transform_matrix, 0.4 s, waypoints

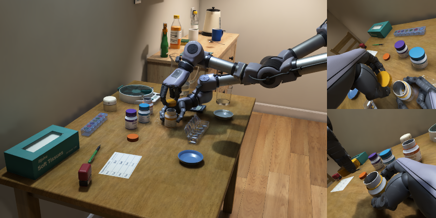R 714 131 35, 7 90 -42, 100 -8 0, 48, tips 15 14 124, 23 77 126, 5 77 125, -11 40 66, -27 38 59. L 712 161 127, 0 0 -100, -59 -81 0, 38, tips 15 -20 124, 23 -72 126, 5 -73 125, -12 -43 56, -28 -40 51. Base. Camera 458 1448 640, 20 -90 -39, -97 -23 3
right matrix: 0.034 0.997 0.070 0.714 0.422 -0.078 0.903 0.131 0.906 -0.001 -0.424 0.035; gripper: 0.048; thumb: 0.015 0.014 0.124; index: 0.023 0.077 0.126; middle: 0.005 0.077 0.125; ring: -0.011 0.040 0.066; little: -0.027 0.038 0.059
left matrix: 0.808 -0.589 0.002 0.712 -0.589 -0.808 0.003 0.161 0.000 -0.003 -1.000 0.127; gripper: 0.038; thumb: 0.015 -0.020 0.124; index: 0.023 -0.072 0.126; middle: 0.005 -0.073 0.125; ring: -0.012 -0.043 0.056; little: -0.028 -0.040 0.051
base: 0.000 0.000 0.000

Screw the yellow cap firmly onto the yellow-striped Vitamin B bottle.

right gripper: 0.030; thumb: 0.017 0.046 0.116; index: 0.022 0.062 0.123; middle: 0.005 0.063 0.121; ring: -0.011 0.040 0.063; little: -0.027 0.038 0.057
left matrix: 0.808 -0.589 0.002 0.713 -0.589 -0.808 0.003 0.161 0.000 -0.003 -1.000 0.121; gripper: 0.023; thumb: 0.016 -0.032 0.122; index: 0.023 -0.066 0.124; middle: 0.005 -0.065 0.123; ring: -0.012 -0.042 0.056; little: -0.027 -0.039 0.052
base: 0.000 0.001 0.000
